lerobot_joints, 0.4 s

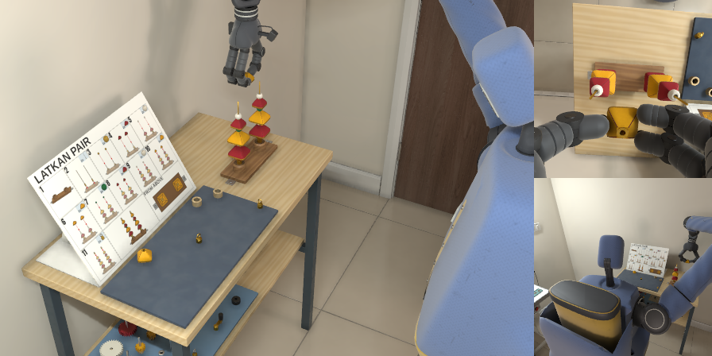R joints 139 31 -135 93 -73 40 51, 806 -295 1016, 0 1 -100, 0 100 1, 26, tips 0 -26 159, 15 23 160, -15 23 160. Torso joints 465. Base. Camera -3 1176 1945, 36 -71 -60, -89 -46 1
{"j1.pos": 138.9, "j2.pos": 31.4, "j3.pos": -134.9, "j4.pos": 92.6, "j5.pos": -73.3, "j6.pos": 39.6, "j7.pos": 50.7, "grip.pos": 17, "thumb_x.pos": 0.0, "thumb_y.pos": -25.7, "thumb_z.pos": 158.7, "index_x.pos": 15.2, "index_y.pos": 23.0, "index_z.pos": 160.2, "middle_x.pos": -15.2, "middle_y.pos": 23.0, "middle_z.pos": 160.1, "t1.pos": 465.1, "forward.pos": 0.0, "left.pos": 0.0, "turn_left.pos": 0.0}

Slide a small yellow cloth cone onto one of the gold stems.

{"j1.pos": 139.4, "j2.pos": 33.1, "j3.pos": -137.5, "j4.pos": 91.9, "j5.pos": -73.5, "j6.pos": 38.9, "j7.pos": 47.3, "grip.pos": 7, "thumb_x.pos": 0.0, "thumb_y.pos": -22.0, "thumb_z.pos": 156.9, "index_x.pos": 15.2, "index_y.pos": 19.8, "index_z.pos": 159.0, "middle_x.pos": -15.2, "middle_y.pos": 19.8, "middle_z.pos": 159.0, "t1.pos": 465.2, "forward.pos": 0.0, "left.pos": 0.0, "turn_left.pos": 0.0}
